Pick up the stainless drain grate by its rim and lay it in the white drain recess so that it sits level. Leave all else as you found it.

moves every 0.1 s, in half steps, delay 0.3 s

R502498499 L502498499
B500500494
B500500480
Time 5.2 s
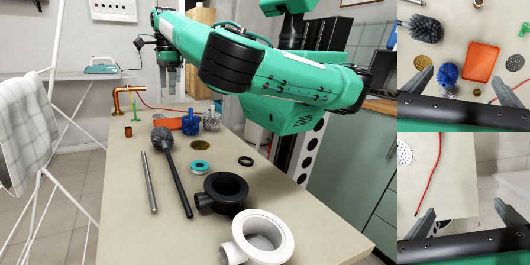C525 R472546518500600500459500591110e531491589 L476540422501600500460500592110e519508342

B500500462
B500500449
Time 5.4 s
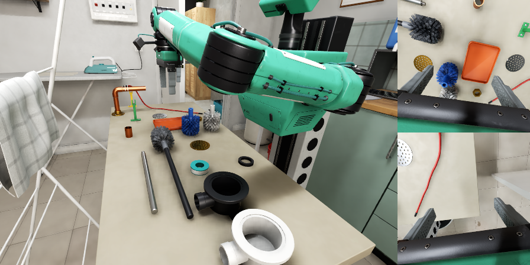C525 R472546518500600500459500591110e531491589 L476540422501600500460500592110e519508342

B500500444
B500500446
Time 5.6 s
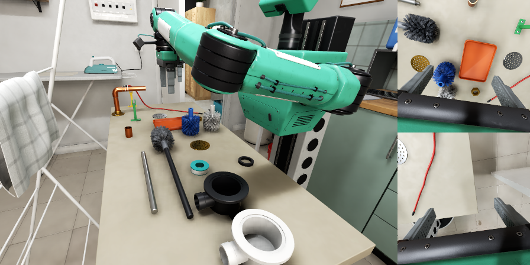C525 R475546523500600500463500593110e535491591 L475540427501600500464500593110e516508345

B500500456
B500500473
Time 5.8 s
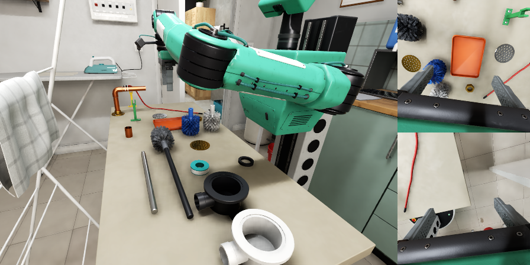C525 R481546533500600500471500596110e546491595 L474540438501600500472500596110e508508352

hold
hold
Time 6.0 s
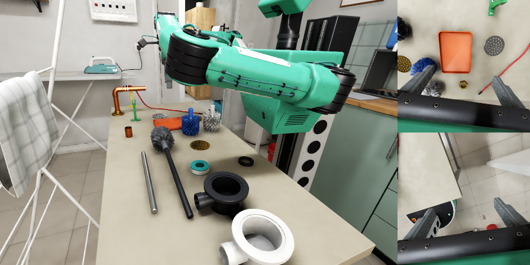C525 R488546542500600500479500598110e559491599 L473540448501600500480501598110e500508360

hold
hold
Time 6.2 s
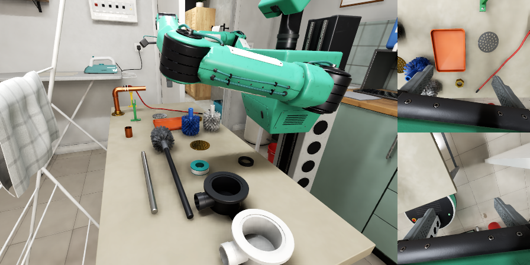C525 R491546546500600500482500598110e565491601 L473540452501600500483501599110e496508364

L499504504500506500500e499500504
L497512505500514500500e500492506
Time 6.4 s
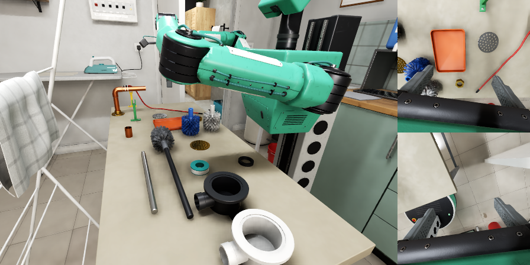C525 R491546545500600500482500598110e566491601 L473540451501600500483500598110e496508364

L494520509500520500500e500492506
L489528511500526500500e497504512
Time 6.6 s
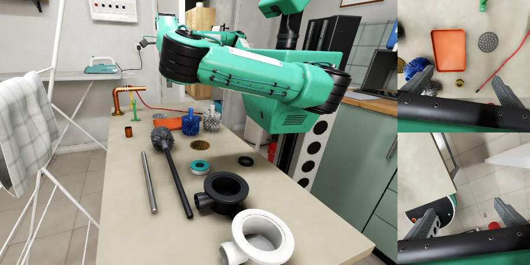C525 R491546545500600500482500598110e566491601 L473540451501600500483500599110e496508364

L485532517501532502500e493516517
L485536519501536502500e492522521
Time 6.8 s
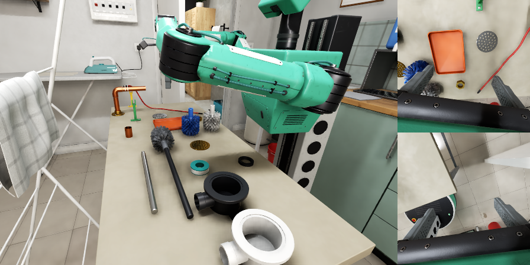C525 R491546545500600500482500598110e566491601 L472542452501600500490501599110e496507365

L485536517500536500500
L485534517500534500500
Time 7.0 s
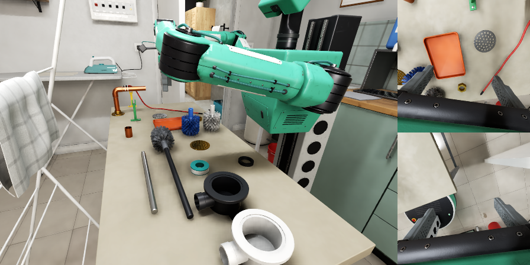C525 R491546545500600500482500598110e566491601 L470546454501600499501501600110e496507366

L485534519500536500500
L485536519499536502480
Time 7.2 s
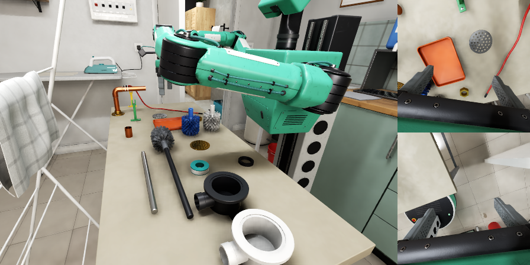C525 R491546545500600500482500598110e566491601 L468550456500600500515500599110e495509368

L485536519501536502500
L485536519502536501500
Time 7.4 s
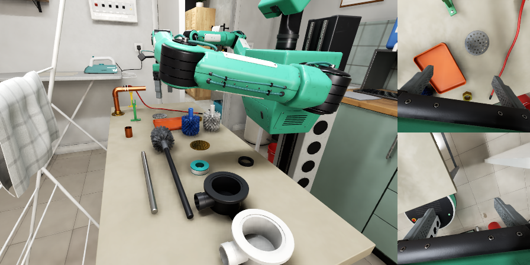C525 R491546545500600500482500598110e566491601 L467554458501600500528500596110e494512370

L483534516500534500500
L485532519499534502500
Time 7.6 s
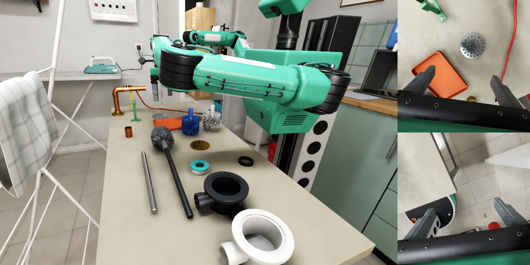C525 R491546545500600500482500598110e566491601 L465559461500600499542500591093e493514372

L487526517501530502500
L488520513502522501500
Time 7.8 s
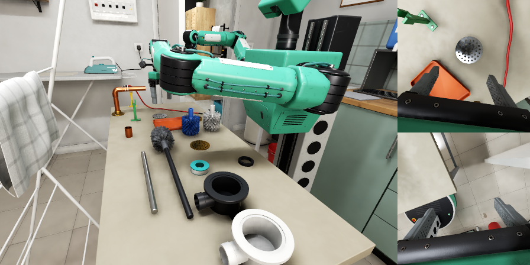C525 R491546545500600500482500598110e566491601 L463563463501600500554500584090e493517374

L494512509500516500500
L497506503500510500500
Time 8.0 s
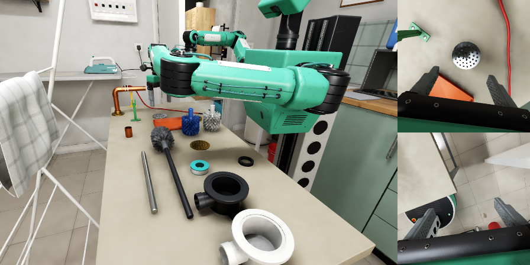C525 R491546545500600500482500598110e566491601 L461566465500600500564500577090e492519377

L500502500
hold
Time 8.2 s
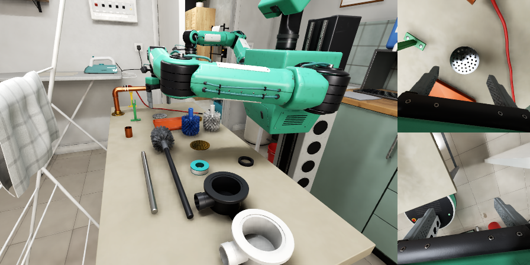C525 R491546545500600500482500598110e566491601 L459569467500600500570500571090e492520379

hold
hold
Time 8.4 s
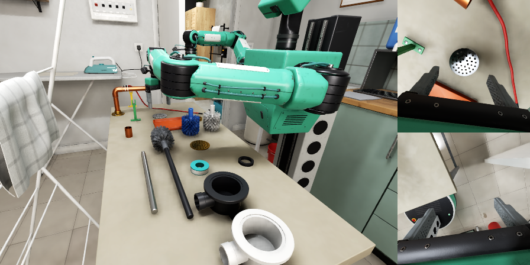C525 R491546545500600500482500598110e566491601 L459569467500600500572500569090e492521380

hold
L502496499
L504496499
L504496499
hold
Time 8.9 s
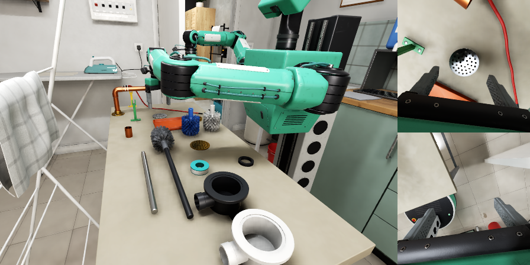C525 R491546545500600500482500598110e566491601 L459569467500600500572500569090e492521380

hold
hold
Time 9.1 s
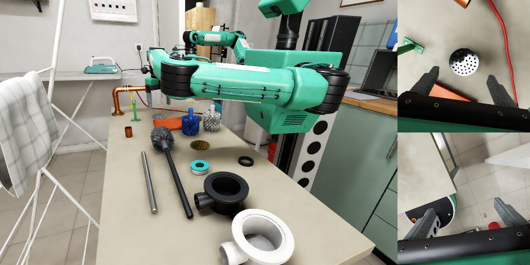C525 R491546545500600500482500598110e566491601 L459569467500600500572500569090e492521380

L501508498
L501518498
L500532500
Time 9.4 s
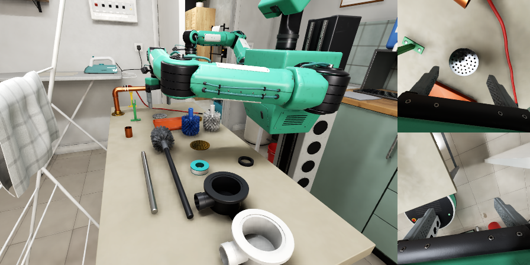C525 R491546545500600500482500598110e566491601 L459569467500600500572500569090e492521380

L498540501
L498542501
